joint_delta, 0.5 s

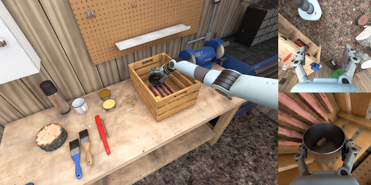R joints 38 46 32 -130 42 -133, 566 -749 109, 61 -26 -75, 79 5 62, 96. L joints 15 146 131 -35 71 -157, 268 331 498, 0 0 -100, 0 100 0, 104. Torso joints 603. Camera 360 35 771, 29 -64 -71, -94 -33 -9

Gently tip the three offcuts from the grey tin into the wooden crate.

R511491490411449422483 L500499500500500500500
